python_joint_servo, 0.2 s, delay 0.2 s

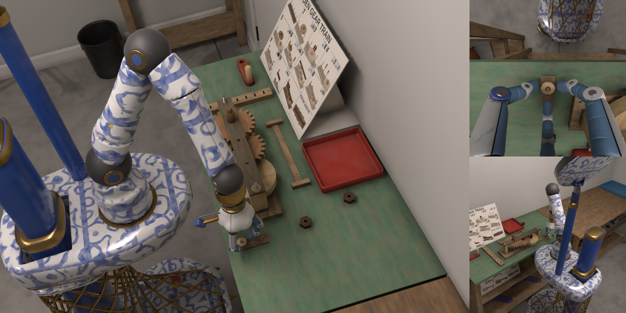R joints -7 26 -44 136 37 30 -128, 323 -169 880, 0 0 -100, 50 87 0, 35, tips 0 -26 147, 22 13 146, -22 13 146. Torso joints 544. Base. Camera 268 -951 2092, 7 66 -75, 96 -25 -13
arm.servo_j([-0.123, 0.449, -0.775, 2.376, 0.646, 0.529, -2.229])
arm.gripper.move(0.035)
arm.move_thumb(0.000, -0.026, 0.147)
arm.move_index(0.022, 0.013, 0.146)
arm.move_middle(-0.022, 0.013, 0.146)
torso.move(0.544)
base.move(0.000, 0.000, 0.000)

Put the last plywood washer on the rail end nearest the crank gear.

arm.servo_j([-0.112, 0.455, -0.761, 2.377, 0.658, 0.519, -2.240])
